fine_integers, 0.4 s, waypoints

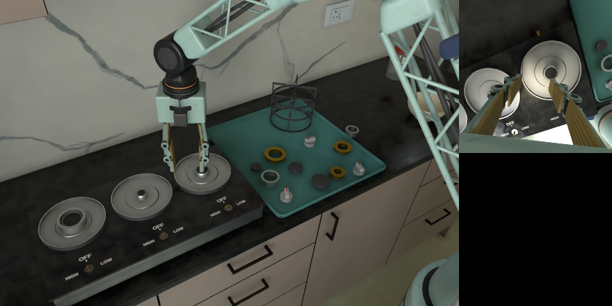R 675 414 1000, 0 2 -100, -50 -86 -2, 70. Camera -103 714 1737, 66 -37 -65, -50 -87 -1
67525,41369,100000,-30153,8129,46,6994

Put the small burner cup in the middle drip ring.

67442,26658,99421,-29173,11681,-10,6993
